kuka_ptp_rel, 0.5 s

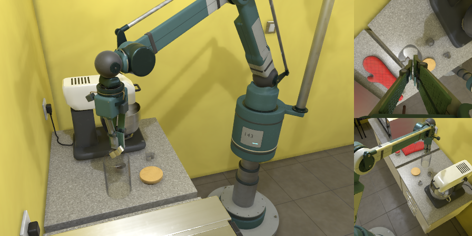R joints 22 38 111 -2 91 -117, 929 -367 1099, -3 -3 -100, -100 -9 3, 2. Torso joints 188. Camera 1607 200 1680, -79 -38 -48, -44 90 3

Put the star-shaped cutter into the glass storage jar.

PTP_REL {A1 -0.07, A2 1.11, A3 1.73, A4 0.01, A5 0.25, A6 -0.03}
GRIP(0.0)
